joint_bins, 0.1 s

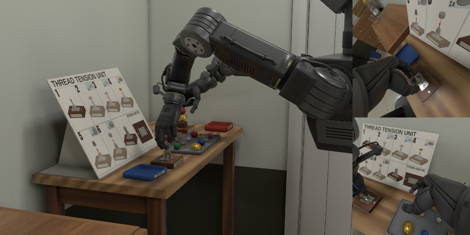R joints 89 40 -85 96 83 -47 57, 587 -39 137, -12 54 -84, 98 21 0, 20, tips 13 17 104, 12 62 105, 5 37 62, -8 34 56, -18 33 50. L joints 121 14 -136 85 115 -79 149, 544 135 67, 3 -26 -97, 10 -96 26, 25, tips 13 -21 104, 20 -58 106, 5 -58 105, -8 -34 55, -18 -32 50. Torso joints 646. Base. Camera -281 1354 409, 54 -83 -18, -84 -54 0

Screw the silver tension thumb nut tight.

128 128 128 128 128 128 128 61 128 128 128 128 128 128 128 128 128 128 128 128 128 128 128 128 128 128 128 128 128 128 74 128 126 128 128 130 128 128 129 128 128 128 128 128 128 128 128 128 128 128
